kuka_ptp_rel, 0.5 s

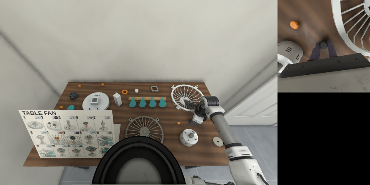R joints 105 70 -98 105 -112 88 -57, 545 -354 15, 0 0 -100, 86 -51 0, 25. Torso joints 674. Base. Head 0 52. Camera 246 0 699, 62 0 -78, 0 -100 0

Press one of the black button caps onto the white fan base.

PTP_REL {A1 -0.19, A2 1.00, A3 2.38, A4 2.38, A5 1.61, A6 2.67, A7 1.58}
GRIP(0.1)
